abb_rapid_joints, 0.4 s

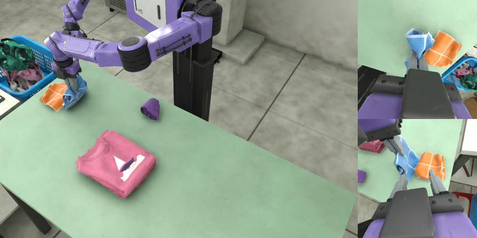R joints 140 115 14 139 -106 -40 7, 417 -213 931, 58 55 -60, 63 -77 -9, 60. L joints 89 1 77 75 -61 -92 133, 477 -89 907, 0 -1 -100, 52 -86 1, 8. Torso joints 784. Base. Camera 802 919 1835, -43 -48 -76, -74 67 0
T_ROB_R: MoveAbsJ [140.3,115.1,13.9,138.7,-106.0,-39.9,7.3], vmax, fine, tool0;
T_ROB_R: g_MoveTo 60.2;
T_ROB_L: MoveAbsJ [89.0,0.5,77.2,75.1,-60.5,-91.9,132.9], vmax, fine, tool0;
T_ROB_L: g_MoveTo 8.3;
Set_torso [783.6];
Set_base [0.0,0.0,0.0];

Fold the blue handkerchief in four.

T_ROB_R: MoveAbsJ [138.5,128.8,3.8,139.3,-122.9,-23.6,-5.1], vmax, fine, tool0;
T_ROB_L: MoveAbsJ [89.0,0.4,77.2,75.0,-60.5,-91.8,132.9], vmax, fine, tool0;
T_ROB_L: g_MoveTo 5.0;
Set_base [-0.2,0.0,0.0];
